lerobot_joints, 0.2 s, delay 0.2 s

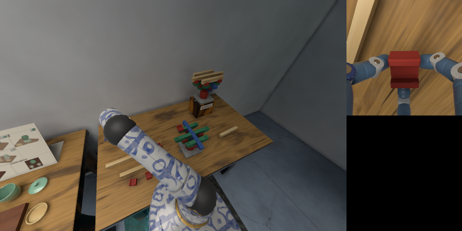R joints -41 52 -26 78 25 55 11, 569 240 108, 1 0 -100, 100 -2 1, 37, tips 0 -27 146, 24 14 146, -21 12 145. Torso joints 575. Base. Head -24 45. Camera 15 118 803, 65 -29 -70, -41 -91 0
{"j1.pos": -40.6, "j2.pos": 52.4, "j3.pos": -25.6, "j4.pos": 77.5, "j5.pos": 24.7, "j6.pos": 54.9, "j7.pos": 11.1, "grip.pos": 26, "thumb_x.pos": 0.0, "thumb_y.pos": -27.1, "thumb_z.pos": 146.4, "index_x.pos": 23.8, "index_y.pos": 14.1, "index_z.pos": 146.1, "middle_x.pos": -21.1, "middle_y.pos": 11.7, "middle_z.pos": 145.5, "t1.pos": 575.5, "forward.pos": 0.0, "left.pos": 0.0, "turn_left.pos": 0.0, "pan.pos": -24.2, "tilt.pos": 44.8}

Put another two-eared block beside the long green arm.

{"j1.pos": -37.6, "j2.pos": 34.9, "j3.pos": -26.2, "j4.pos": 98.1, "j5.pos": 18.6, "j6.pos": 51.7, "j7.pos": -13.7, "grip.pos": 15, "thumb_x.pos": 0.0, "thumb_y.pos": -21.2, "thumb_z.pos": 144.5, "index_x.pos": 19.2, "index_y.pos": 7.6, "index_z.pos": 143.9, "middle_x.pos": -19.1, "middle_y.pos": 10.7, "middle_z.pos": 145.5, "t1.pos": 575.5, "forward.pos": 0.0, "left.pos": 0.0, "turn_left.pos": 0.0, "pan.pos": -24.2, "tilt.pos": 44.8}
